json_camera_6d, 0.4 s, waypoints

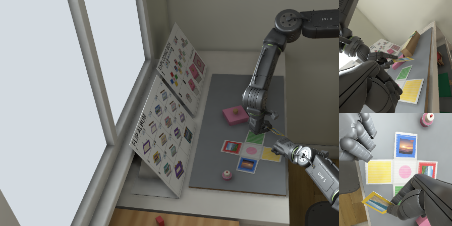R 374 60 1534, 72 16 68, -52 77 37, 0, tips 13 32 105, 14 41 105, 6 37 55, -9 35 49, -18 34 45. L 403 146 1464, -7 48 87, 42 81 -41, 0, tips 17 -37 67, 14 -40 105, 5 -37 63, -9 -34 55, -19 -32 50. Base. Camera 1901, -10 -77 -63
{"right": {"position": [0.374, 0.060, 1.534], "rotation": [0.464, 0.621, -0.632, -0.522, 0.768, 0.372], "gripper": 0.000, "thumb": [0.013, 0.032, 0.105], "index": [0.014, 0.041, 0.105], "middle": [0.006, 0.037, 0.055], "ring": [-0.009, 0.035, 0.049], "little": [-0.018, 0.034, 0.045]}, "left": {"position": [0.403, 0.146, 1.464], "rotation": [0.906, -0.335, 0.260, 0.417, 0.811, -0.410], "gripper": 0.000, "thumb": [0.017, -0.037, 0.067], "index": [0.014, -0.040, 0.105], "middle": [0.005, -0.037, 0.063], "ring": [-0.009, -0.034, 0.055], "little": [-0.019, -0.032, 0.050]}, "base": [0.000, 0.000, 0.000]}

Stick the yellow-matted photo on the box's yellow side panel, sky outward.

{"right": {"position": [0.375, 0.088, 1.533], "rotation": [-0.049, 0.757, -0.652, -0.521, 0.538, 0.663], "gripper": 0.000, "thumb": [0.014, 0.040, 0.102], "index": [0.015, 0.038, 0.104], "middle": [0.006, 0.037, 0.055], "ring": [-0.009, 0.035, 0.049], "little": [-0.018, 0.034, 0.045]}, "left": {"position": [0.403, 0.145, 1.464], "rotation": [0.906, -0.335, 0.259, 0.417, 0.811, -0.409], "gripper": 0.000, "thumb": [0.018, -0.038, 0.068], "index": [0.014, -0.041, 0.105], "middle": [0.005, -0.037, 0.063], "ring": [-0.009, -0.033, 0.056], "little": [-0.018, -0.032, 0.051]}, "base": [0.000, 0.000, 0.000]}
